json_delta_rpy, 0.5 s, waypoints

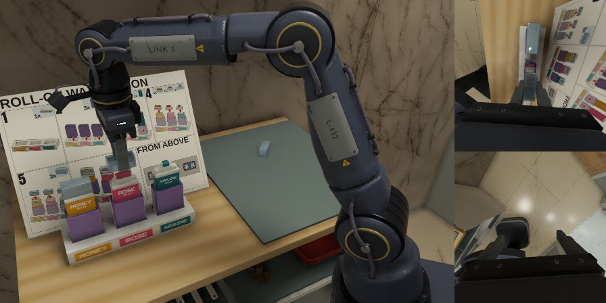R 434 -296 256, 0 0 -100, 0 -100 0, 110. L 43 676 188, 0 0 -100, 71 70 0, 23. Base. Camera -472 318 595, 81 23 -54, 29 -96 3

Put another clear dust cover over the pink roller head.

{"right": {"position": {"x": -0.1, "y": 0.2, "z": 0.1}}, "left": {"position": {"x": 1.2, "y": -2.6, "z": -18.2}, "rotation": {"roll": 1.6, "pitch": 1.5, "yaw": 0.0}, "grip": 0.00}, "base": {"forward": 0.0, "left": 0.1, "turn_left": 0.0}}
